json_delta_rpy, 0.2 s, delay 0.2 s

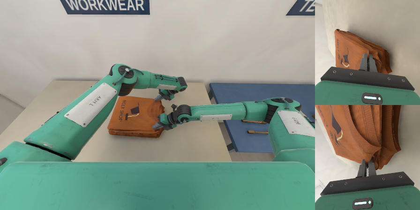R 410 12 81, -2 71 -71, 0 -71 -71, 7. L 625 5 85, -1 71 -71, 0 -71 -71, 4. Base. Head 0 53. Camera 130 -2 676, 60 0 -80, 0 -100 0

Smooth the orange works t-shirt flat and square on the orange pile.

{"right": {"position": {"x": 0.0, "y": -5.9, "z": 0.8}, "grip": 0.07}, "left": {"position": {"x": -0.6, "y": -5.3, "z": 0.0}, "grip": 0.01}}
